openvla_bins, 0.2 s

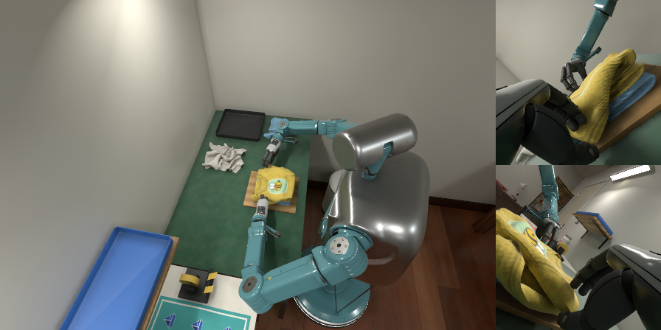R 107 -3 1440, -29 91 30, -46 15 -88, 35, tips 15 22 124, 21 72 126, 4 72 126. L 79 198 1314, 9 9 99, -5 99 -9, 32, tips 15 -23 125, 21 -70 126, 4 -70 126. Base. Camera 1195, -5 -62 -78

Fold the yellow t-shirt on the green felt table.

127 131 129 128 128 128 93 128 128 128 128 128 128 128 128 128 129 129 131 128 128 128 85 128 128 128 128 128 127 128 128 127 128 128 128
